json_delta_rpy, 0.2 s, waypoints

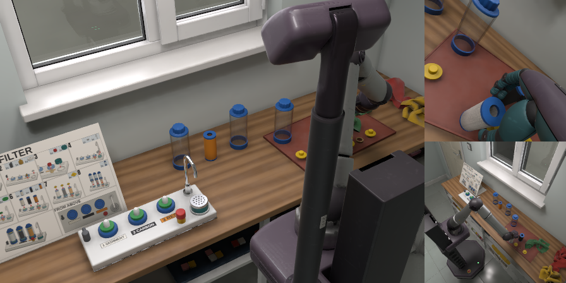R 422 -393 911, 0 1 -100, 100 -1 0, 58, tips 15 10 124, 24 83 126, 6 84 125, -10 40 66, -21 39 60. Base. Camera -507 595 1868, 70 -37 -61, -49 -87 -4

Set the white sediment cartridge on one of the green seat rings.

{"arm": {"position": {"x": 0.0, "y": -0.1, "z": -1.8}, "rotation": {"roll": -0.1, "pitch": 0.0, "yaw": 0.0}, "thumb": {"thumb_x": 0.0, "thumb_y": -0.1, "thumb_z": 0.0}, "index": {"index_x": 0.0, "index_y": 0.6, "index_z": 0.0}, "middle": {"middle_x": 0.0, "middle_y": 0.2, "middle_z": 0.0}, "ring": {"ring_x": -0.1, "ring_y": -0.2, "ring_z": -0.2}, "little": {"little_x": -0.6, "little_y": 0.0, "little_z": -0.7}}, "base": {"forward": 0.0, "left": -0.1, "turn_left": 0.0}}
